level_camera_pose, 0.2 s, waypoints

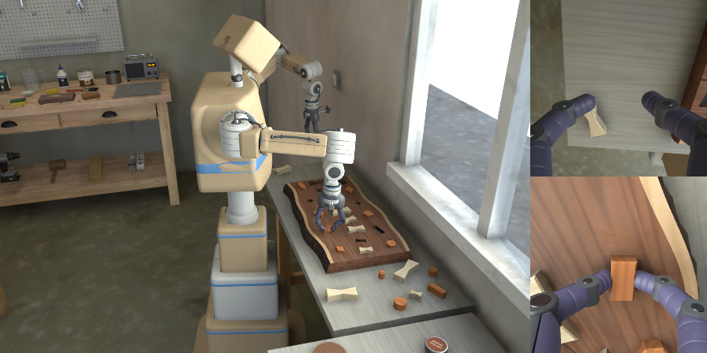R 191 942 1457, -4 100 1, -98 -4 17, 13, tips 0 -12 144, 0 18 146. L 175 830 2005, 0 100 0, 34 0 -94, 40, tips 0 29 146, 0 -28 147. Base. Camera 996, -2 45 89, 100 4 0
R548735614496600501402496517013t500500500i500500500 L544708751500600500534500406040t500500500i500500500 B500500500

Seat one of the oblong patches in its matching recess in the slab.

R547738614496600501402496517000t500527484i500457474
